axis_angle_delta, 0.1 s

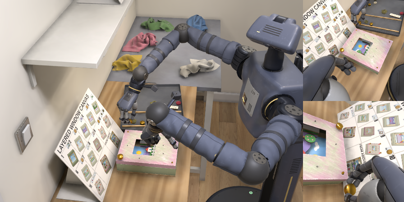R 607 -184 107, 0 0 -100, 73 68 -1, 18, tips 15 29 124, 24 61 125, 6 63 126, -10 43 56, -22 42 51. L 502 210 307, -44 0 -90, -57 77 29, 77, tips 15 -1 124, 24 -92 126, 6 -93 125, -10 -40 66, -21 -39 60. Base. Camera 653 1139 1165, -9 -81 -59, -99 13 -2

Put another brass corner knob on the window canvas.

right position: 1.0 3.8 0.8; rotation: 0.00 0.01 1.00 1.5; gripper: 0.3; thumb: 0.1 1.0 -0.3; index: -0.1 -0.6 -0.2; middle: 0.0 -0.4 -0.2; ring: 0.0 0.0 0.0; little: 0.0 0.0 0.0
left position: 0.0 0.0 0.0; rotation: -0.71 0.56 0.43 0.1; gripper: 7.7; thumb: 0.0 0.1 0.0; index: 0.0 -0.1 0.0; middle: 0.0 0.0 0.0; ring: 0.0 0.0 0.0; little: 0.1 0.0 -0.1
base: 0.0 0.0 0.0
